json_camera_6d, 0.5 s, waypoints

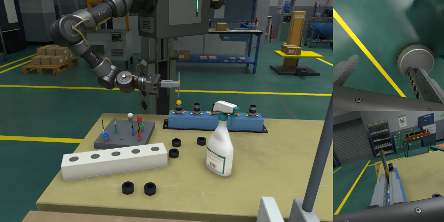R 41 -108 1051, 99 5 -9, -11 39 -91, 6. L 648 -542 1422, 0 92 39, -79 24 -56, 110. Base. Camera 503, 0 -92 -39
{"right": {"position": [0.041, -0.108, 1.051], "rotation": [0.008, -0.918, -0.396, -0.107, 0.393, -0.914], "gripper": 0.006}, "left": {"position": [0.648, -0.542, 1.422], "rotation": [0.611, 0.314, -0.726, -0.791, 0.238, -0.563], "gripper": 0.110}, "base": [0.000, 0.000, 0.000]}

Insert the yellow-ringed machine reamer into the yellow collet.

{"right": {"position": [0.043, -0.091, 1.059], "rotation": [0.000, -0.918, -0.396, -0.107, 0.393, -0.913], "gripper": 0.000}, "left": {"position": [0.648, -0.542, 1.422], "rotation": [0.611, 0.314, -0.727, -0.792, 0.238, -0.562], "gripper": 0.110}, "base": [0.000, 0.000, 0.000]}
